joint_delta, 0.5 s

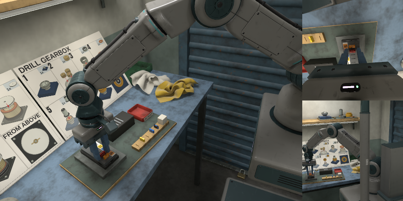R joints -36 50 -4 77 4 54 42, 574 343 63, -1 0 -100, 19 98 0, 27. Torso joints 499. Base. Camera 196 680 557, 41 -72 -56, -89 -45 -7

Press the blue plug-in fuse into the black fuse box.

R529451529552471495381500 B500500500
